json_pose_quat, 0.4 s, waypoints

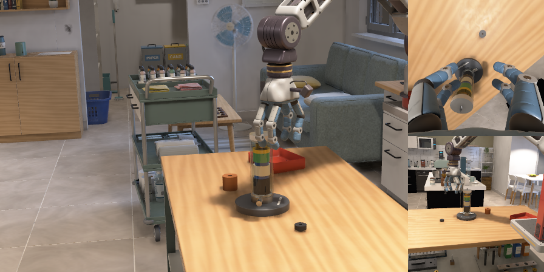R 766 401 202, 0 0 -100, 77 63 0, 64, tips 19 -40 146, 18 40 147, -18 40 146, -18 -40 147. Camera 1114 1885 572, -11 -97 -23, -99 12 -3
{"arm": {"position": [0.766, 0.401, 0.202], "rotation": [0.000, 0.428, 0.904, 0.000], "gripper": 0.064, "thumb": [0.019, -0.040, 0.146], "index": [0.018, 0.040, 0.147], "middle": [-0.018, 0.040, 0.146], "ring": [-0.018, -0.040, 0.147]}}

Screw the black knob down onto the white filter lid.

{"arm": {"position": [0.757, 0.462, 0.131], "rotation": [0.001, -0.037, 0.999, -0.002]}}
